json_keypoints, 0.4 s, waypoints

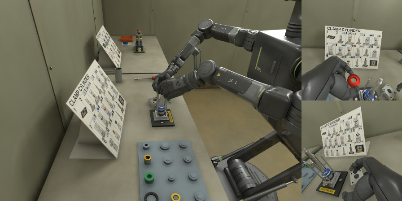R 511 -186 83, 0 85 -53, 100 0 0, 60, tips 15 9 124, 24 84 125, 6 84 125, -10 40 66, -22 39 59. L 546 63 209, 13 -65 -75, -98 -19 0, 20, tips 15 -22 124, 15 -69 125, 7 -45 63, -10 -43 56, -22 -42 51. Base. Camera 678 780 614, -8 -85 -53, -100 8 2
{"right": {"points": [511.3, -287.4, 146.7, 471.6, -185.7, 82.8, 551.2, -185.7, 82.9], "thumb": [15.0, 9.3, 124.4], "index": [23.8, 84.1, 125.4], "middle": [6.4, 83.8, 125.1], "ring": [-9.6, 40.3, 65.8], "little": [-21.6, 38.7, 59.4]}, "left": {"points": [530.9, 141.8, 298.5, 526.5, 59.5, 209.0, 565.4, 67.2, 208.8], "thumb": [14.9, -22.4, 123.9], "index": [15.1, -69.4, 125.1], "middle": [6.6, -44.8, 62.9], "ring": [-10.4, -42.6, 55.9], "little": [-22.1, -42.3, 50.9]}, "base": [0.0, 0.0, 0.000]}

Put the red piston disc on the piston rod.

{"right": {"points": [511.6, -288.2, 146.4, 471.9, -186.6, 82.6, 551.5, -186.6, 82.6], "thumb": [15.1, 8.5, 124.4], "index": [23.8, 83.3, 125.4], "middle": [6.5, 83.1, 125.1], "ring": [-9.7, 41.1, 65.3], "little": [-21.4, 38.7, 59.5]}, "left": {"points": [529.4, 56.4, 308.4, 532.3, -24.5, 218.9, 556.6, -19.7, 218.8], "thumb": [16.2, -39.1, 120.0], "index": [17.2, -53.4, 120.4], "middle": [6.6, -44.8, 62.8], "ring": [-10.6, -42.9, 55.8], "little": [-21.4, -41.5, 51.6]}}
